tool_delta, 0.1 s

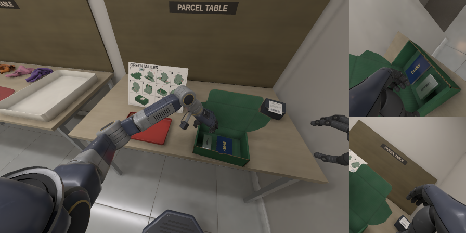R 408 300 196, 1 76 65, 2 -65 76, 75, tips 15 2 124, 21 92 125, 4 92 125, -12 92 122, -27 93 107. L 143 497 392, 1 96 28, -95 -7 29, 59, tips 15 -10 125, 21 -84 125, 4 -84 126, -13 -85 121, -27 -86 110. Base. Head 11 46. Camera 1449, 0 72 69, 100 0 0

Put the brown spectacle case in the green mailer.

R502500499500500500501t500500500i500500500m500500500r500500500l500499500 L501561501492489500501t500500500i500499500m500500500r500501500l500501500 B500500500 E500500
